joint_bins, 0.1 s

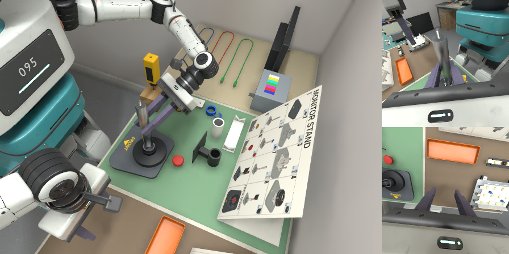R joints 118 49 -112 121 -75 81 -109, 380 -200 178, 0 0 -100, -8 -100 0, 62. L joints 73 49 -80 95 139 -79 -87, 358 75 180, -49 -73 -48, -83 56 0, 29. Torso joints 362. Base. Camera 607 -271 770, -16 55 -82, 94 33 4

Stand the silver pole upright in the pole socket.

128 128 128 128 128 128 128 123 127 127 127 129 126 129 128 0 128 128 128 128
